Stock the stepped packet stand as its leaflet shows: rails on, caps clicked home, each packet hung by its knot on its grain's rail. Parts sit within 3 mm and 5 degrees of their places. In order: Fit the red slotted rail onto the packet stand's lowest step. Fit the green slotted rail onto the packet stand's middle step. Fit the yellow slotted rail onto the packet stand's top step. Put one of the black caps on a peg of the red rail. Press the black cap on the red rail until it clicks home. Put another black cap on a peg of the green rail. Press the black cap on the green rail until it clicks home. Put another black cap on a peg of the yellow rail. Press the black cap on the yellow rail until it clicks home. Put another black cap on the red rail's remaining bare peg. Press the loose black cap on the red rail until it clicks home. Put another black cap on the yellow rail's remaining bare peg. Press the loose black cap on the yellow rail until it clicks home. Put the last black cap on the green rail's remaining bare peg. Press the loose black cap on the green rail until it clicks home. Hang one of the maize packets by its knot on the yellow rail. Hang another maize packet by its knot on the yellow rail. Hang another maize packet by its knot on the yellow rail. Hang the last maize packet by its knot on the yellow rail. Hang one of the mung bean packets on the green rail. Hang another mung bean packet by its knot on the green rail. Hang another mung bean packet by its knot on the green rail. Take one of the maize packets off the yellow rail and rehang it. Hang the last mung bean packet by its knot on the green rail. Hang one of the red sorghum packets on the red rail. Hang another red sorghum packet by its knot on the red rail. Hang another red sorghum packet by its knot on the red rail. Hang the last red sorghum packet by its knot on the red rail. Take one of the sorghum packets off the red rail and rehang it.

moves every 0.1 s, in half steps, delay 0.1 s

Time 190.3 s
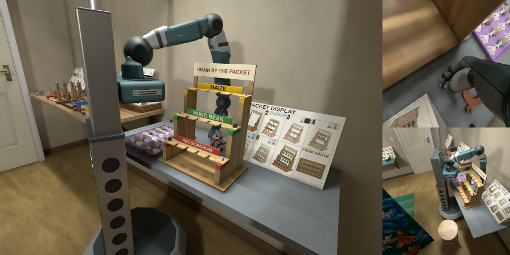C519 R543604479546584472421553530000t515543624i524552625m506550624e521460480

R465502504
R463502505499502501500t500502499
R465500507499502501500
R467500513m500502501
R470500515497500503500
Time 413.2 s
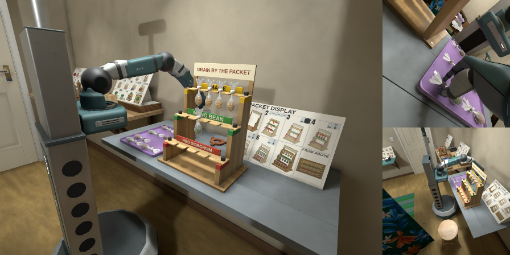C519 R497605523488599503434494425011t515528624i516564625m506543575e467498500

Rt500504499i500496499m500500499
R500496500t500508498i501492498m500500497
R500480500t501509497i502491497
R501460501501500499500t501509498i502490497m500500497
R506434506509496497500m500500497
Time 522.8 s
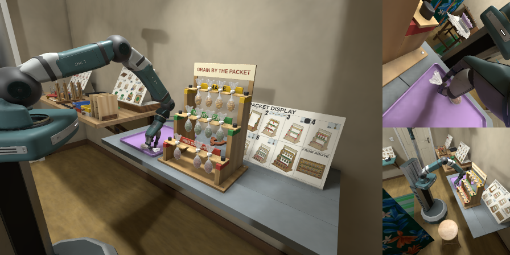C519 R454602469492600506443500418008t515530624i516562625m507544565e429489445

R479440501517496486500m500501498
R473448498526494478500
R476464496530496476500
R483476494526496480500
R490484496517498486500
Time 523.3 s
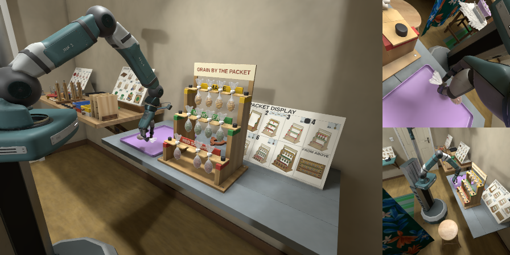C519 R449590470509596526449526418008t515530624i516562625m507545562e419468437

R496492496509500492500
hold
hold
hold
R500500500 B499500501
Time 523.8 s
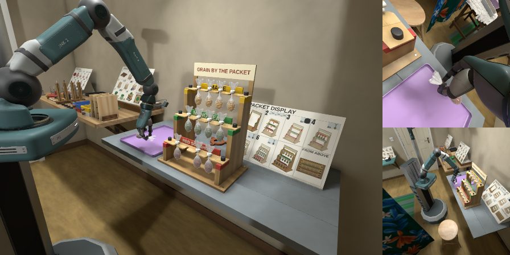C519 R449588470513594531450534420008t515530624i516562625m507545562e416462434

B491500509
R500500500500500500500 B477500522
R493498501 B463499530
B452499535
Rt502510497i500491497 B447499540
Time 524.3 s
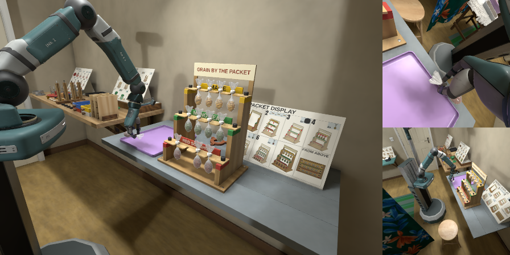C519 R428589475510594532459534415008t515530624i516562625m507545562e402462436

B448500540
B455500536
B467501528
B482501515
R507502499 B499502508
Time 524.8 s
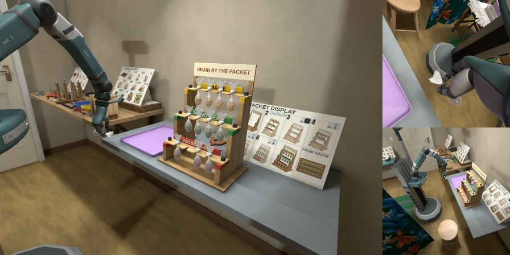C519 R391588477506594534471534410008t516531624i515563625m507545562e369462435

B518502518
R504500501 B533503535
B540503545
B538503541
B526502528
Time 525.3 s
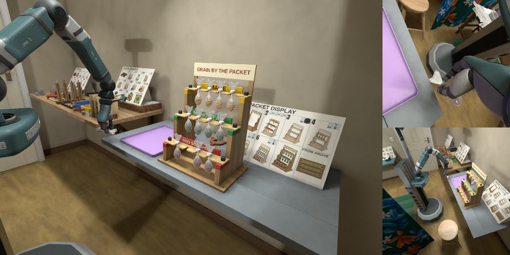C519 R393588489502594534480534408008t516531624i515563625m507545562e373462442

hold
R500498497
hold
hold
hold
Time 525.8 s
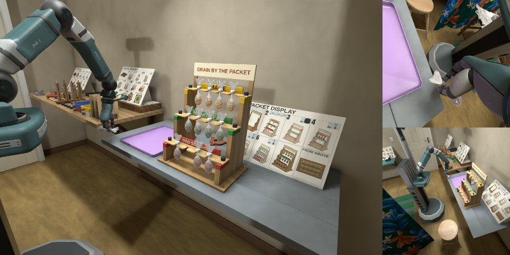C519 R393588493501594534483534407008t516531624i515563625m507545562e376462447

R499500499
hold
hold
Rt500509498i502490497
hold
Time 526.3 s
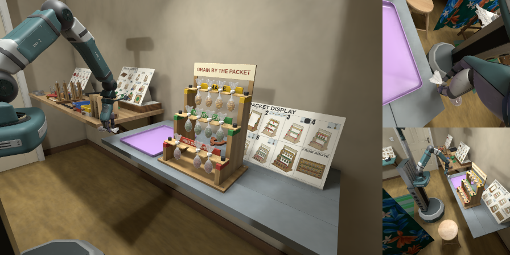C519 R393589493501594534483534407008t516531624i515563625m507545562e376462447

R506500494503500500500 B500500500
R516500482508498500500
R530500465517496497500
R548502444527496496500
R560502427534494492500
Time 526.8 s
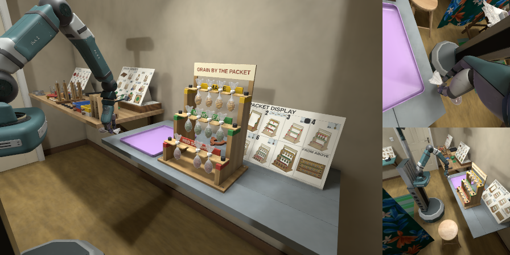C519 R398589488501590543485542411009t515530624i516562625m507545562e377459444

R567500414537492486500
R573500411535490482500
R578502414531490475500
R585504418527490470500
R592502423521490468500
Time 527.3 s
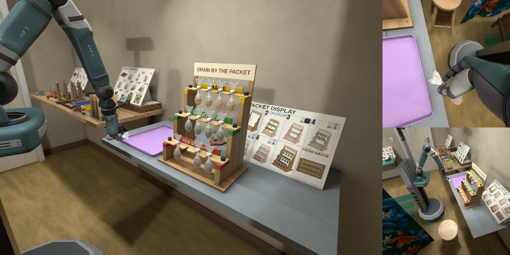C519 R418589466510572569503569428009t515530624i516562625m507545562e385450426

R598502426517492463500
R602504427512492460500
R604502428509494458500
R602498430506496455500
R597492430500496452500
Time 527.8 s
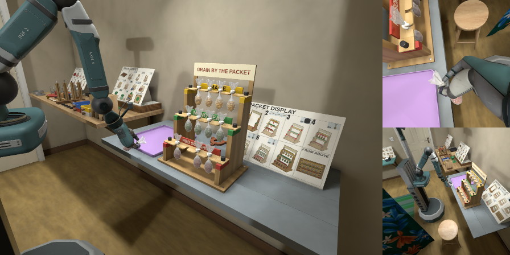C519 R444588448527556579534571438009t515530624i516562625m507545562e400453417

R592486431497498449500
R588482433497500446500t502510498
R585480435496502445500
R585480441493504445500
R587484448493504445500
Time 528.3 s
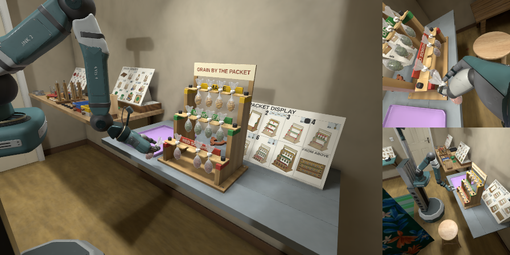C519 R468583432549540578564545437009t515530625i516562625m507545562e415462408

R585488455495506443500
R581496465495506446500
R569502474495504452500
R548504480497504463500
R528504486499504476500
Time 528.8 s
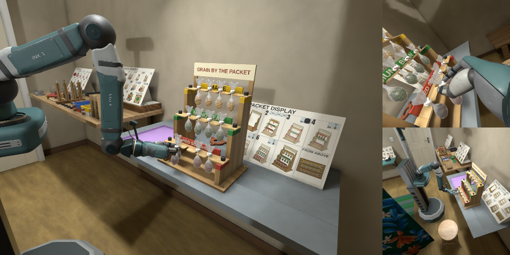C519 R489580422565518574574508433009t515530625i516562625m507545562e430482403

R514504492500502489500
hold
hold
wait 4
R501500501
hold
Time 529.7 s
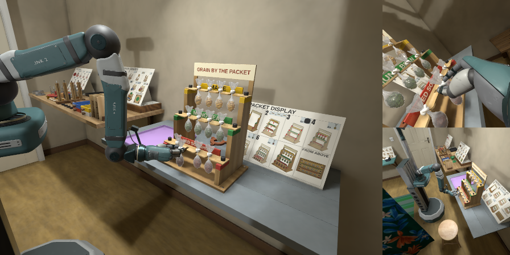C519 R491581421567513573573502432009t515530625i516562625m507545562e434488402

hold
hold
R507498507496498501500
R514496517491496506500
R517496523494496506500
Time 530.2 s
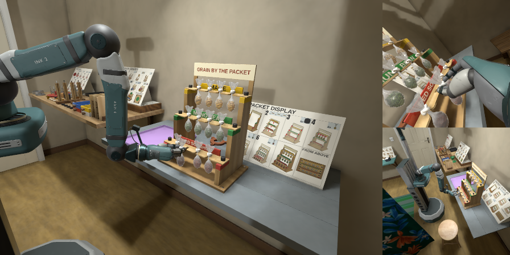C519 R493581422566515573574501433009t515530625i516562625m507545562e433488402

R518500524497496503500
R520500523499496501500
R517500520t501508498i500493499
R511504514500498500500t500503499i500498499
R507506510t500499500i500501500
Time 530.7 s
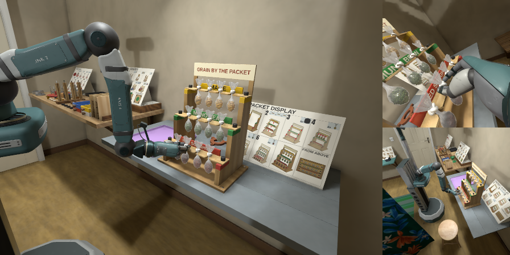C519 R497581428563518575576502435009t515530625i515563626m507545562e432486405

Rt500496500i501503500
R500502500t500495500i500505500
Rt500492500i500508500m500499505
Rt500495500i500505500m500498507
Ri500503500m500499508
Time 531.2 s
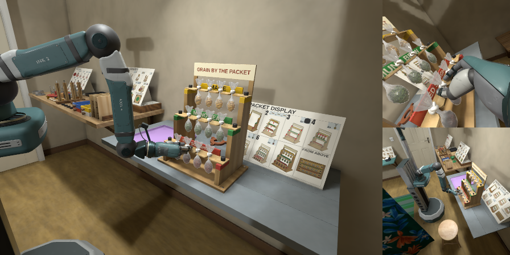C519 R498582429563518575577502436018t515524625i516570626m507544565e433487405

Rm499500506
Rm499500505
hold
Rm500500502
hold
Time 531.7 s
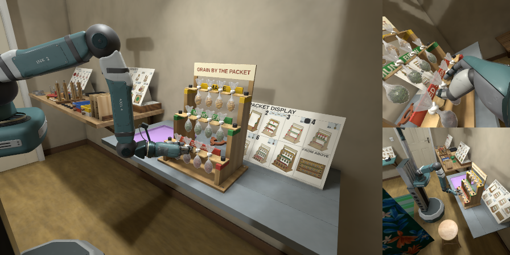C519 R498582429563518575577501436020t515522625i516571626m506543574e433487405

Ri499499500
R493498493
R483494480500504500500
R479492459497506503500t500501500
R482490439494510503500
R512492429489512506500
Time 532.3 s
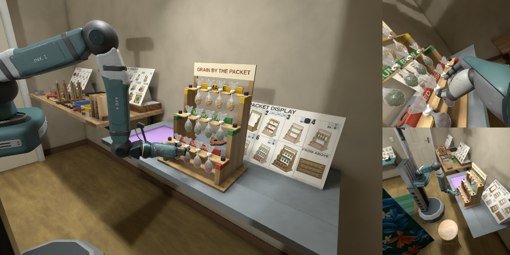C519 R494580422566520573574501433020t515523625i515571626m506543574e432485403

R547500428483514511500
R568502438484512513500
R572502451486508514500
R562502464489506511500
R545502475491502506500
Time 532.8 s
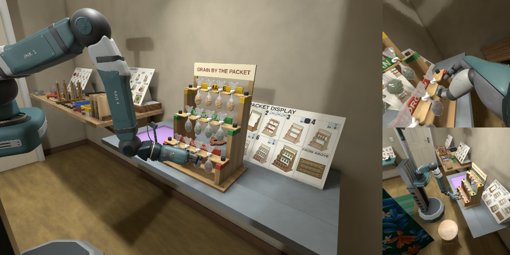C519 R509581406569536563567499426019t515523625i515571626m506543574e431480393

R526502486494502503500
hold
hold
hold
hold
hold
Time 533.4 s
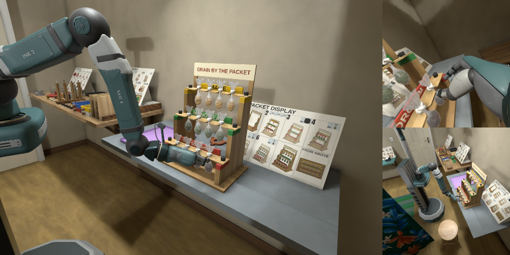C519 R513581404569539561567498426019t515523625i515571626m506543574e431480391

R510500510501498501500t500501500i500499500
R520500523501496501500
R522500528
R521500527500496500500t500506500i500494500
R518500521501496499500
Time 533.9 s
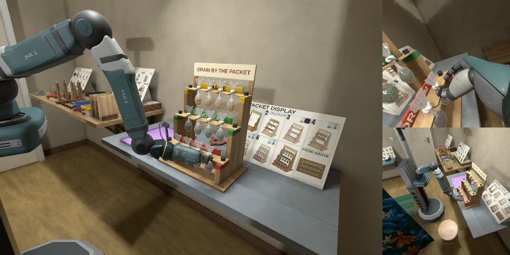C519 R517581408567539563569499427018t515524625i515570626m506543574e431481393

R515500518i500494500
R508500511t500505500i501494500
Rt500505500i501494500
R500500500500500500500
Rt500504498i500495498
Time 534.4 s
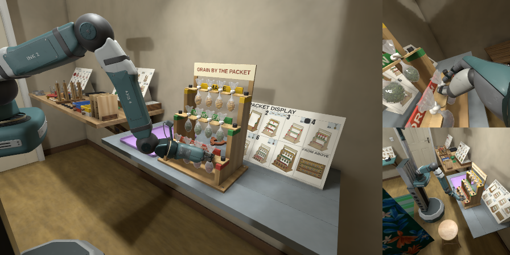C519 R520581412566538564570499428008t515530625i516563626m506543574e432483395

Rt500507497i501492497m500500498
Rt500509497i501490497m500500497
R499498499
R496496496t501510497m500500497
R493492490500502500500m500500497
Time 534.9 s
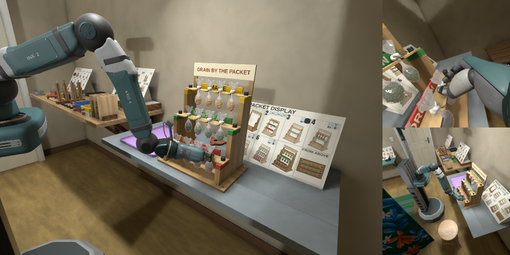C519 R520581411566538564570499428007t515531624i515561626m506544571e432482395

R483494480499502501500m500500497
R475498472499504501500
R475500469499504499500t501509498m500500497
R478500472499504499500
R486500483
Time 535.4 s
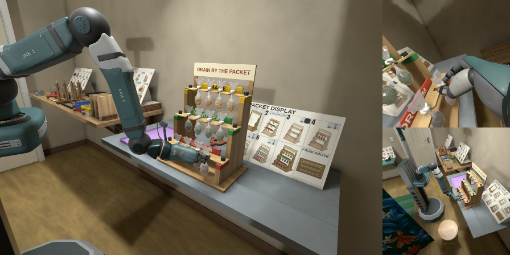C519 R514581405569539562567498426007t515531624i515562626m506544567e431480392

Rm500500497
hold
hold
Rm500501498 B499500495
B497500481
R500500497500500500500 B495500462
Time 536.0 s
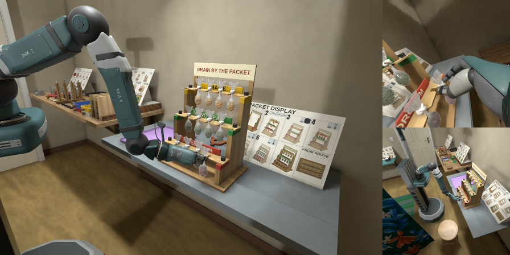C519 R513580403569539561566498425007t515531624i515562626m506544564e430479391

R499500496 B494500449
R500500497 B493500446
B494500454
B496500470
B499500488
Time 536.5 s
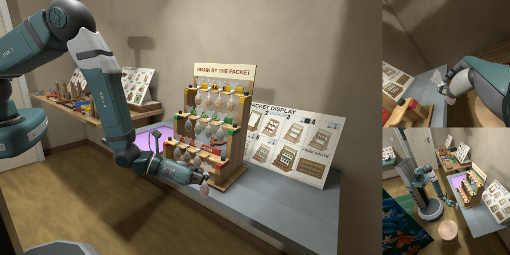C519 R512580372579539548553498415008t515531624i515562626m506545563e428479374

R500500503
hold
hold
hold
R500500520500496500500
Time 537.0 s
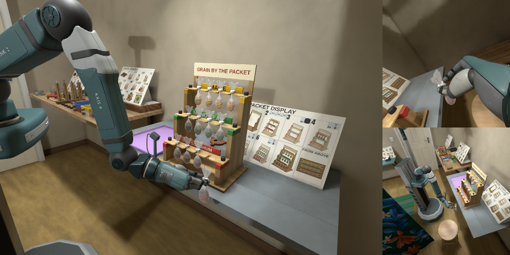C519 R511580368580539546551498414008t515531624i515562626m506545563e428479372

R501498544500492503500
R502498574499486504500
R505496596499482504500
R506498609499480504500
R506498606499480504500
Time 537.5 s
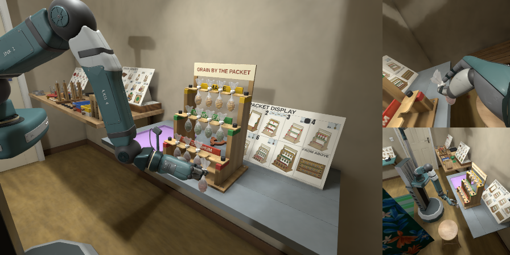C519 R512580383574541554559499419008t515531624i515562626m506545563e428478380

R504500583497484503500
R503500557499488501500
R501502530
hold
R499500504
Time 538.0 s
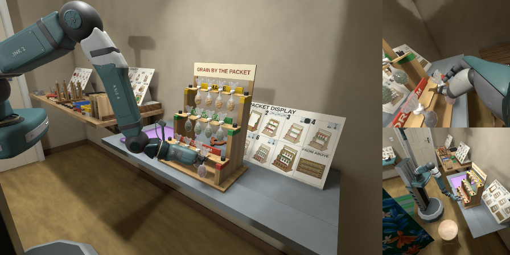C519 R513580402566544562569500427008t515531624i515562626m506545563e428478388

R500498503
hold
hold
R508500509499498501500
R517500520497496503500
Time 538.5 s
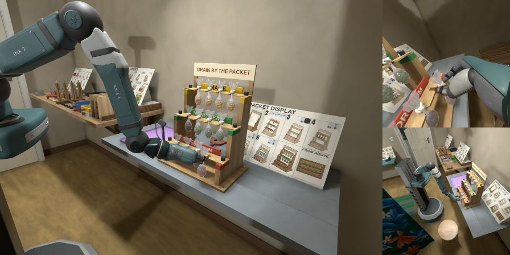C519 R513580403565543562569500428008t515531624i515562626m506545563e428477389

R521500524500496503500
R521500524501496501500
R518500521
R515500518500498500500t501507499i501493498
R511504514500498500500t500502499i500498499
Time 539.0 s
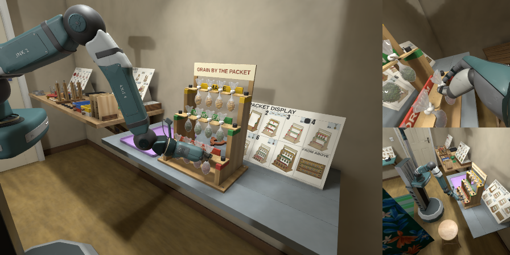C519 R518580409562545564571501430008t515531624i515562626m506545563e428479391

R507506510t500499500i500501500
Rt500497500i500503500
Rt500495500i500505500
Rt500491500i500510500m500499505
Rt500495500i500507500m500499504
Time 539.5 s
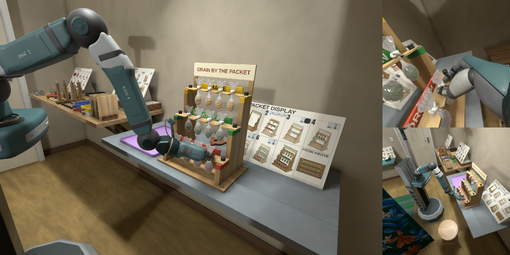C519 R520581411562545565572501431012t515528625i515565626m506545563e429480392

R500500500i500504500m500499509
Rm500499507
Rm500500506
R499500499i500499500
Rm500500502
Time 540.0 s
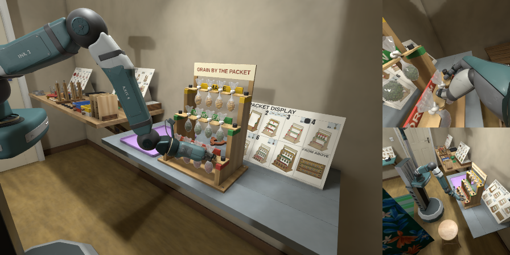C519 R520581411562545565572501431020t515523624i515571626m506543572e429480392

Rm500500501
hold
hold
R487490487500502500500
R470478470499504501500
R454466453497506500500
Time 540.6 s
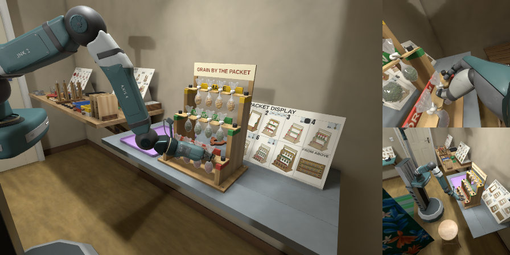C519 R517580409562545564571501430019t515523624i515571626m506543574e428479392

R444460443497508500500t500495500i500505500
R449464452497508500500t500483500i500517500
R463474466
R482488484
R494496494500500500500
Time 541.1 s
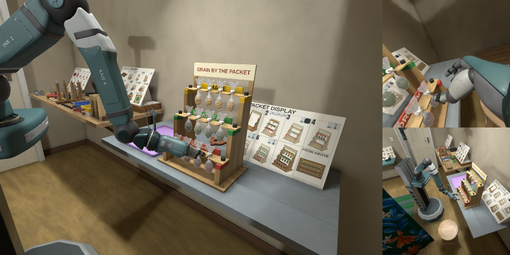C519 R505571397566546559567499426041t515509625i515586626m506543574e421468386

R500498497500500500500
hold
R500500500
hold
hold
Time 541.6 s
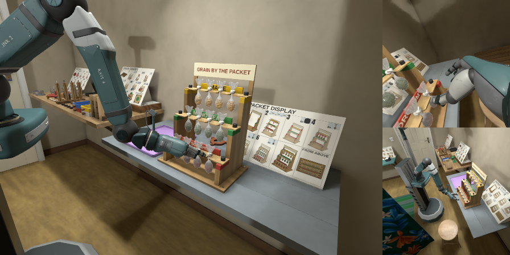C519 R505571397566546559567499426045t515506624i515588626m506543574e420467386

hold
hold
hold
hold
hold
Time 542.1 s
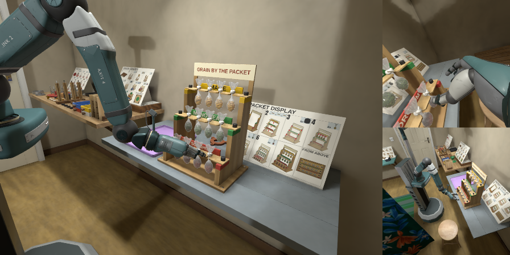C519 R505571397566546559567499426045t515506624i515588626m506543574e420467386

done
